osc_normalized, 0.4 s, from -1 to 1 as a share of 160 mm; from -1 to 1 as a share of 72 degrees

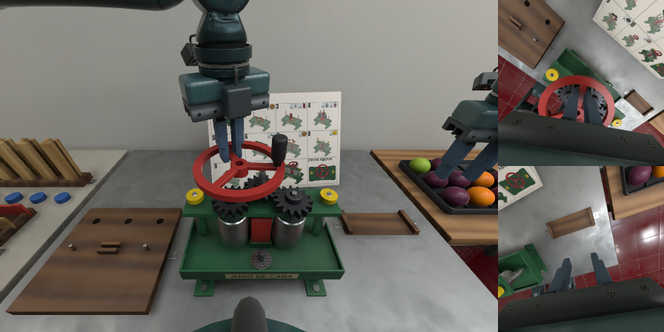R 382 -372 212, 1 0 -100, -9 -100 0, 37. L 383 31 254, 0 0 -100, 46 -89 0, 12. Base. Head 0 38. Camera 116 0 432, 79 0 -61, 0 -100 0

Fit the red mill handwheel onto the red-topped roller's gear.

[0.000, 0.000, 0.000, 0.000, 0.000, 0.000, 0.32, -0.023, -0.024, 0.001, -0.004, -0.002, 0.028, 0.99, 0.000, 0.000, 0.000, 0.000, 0.000]
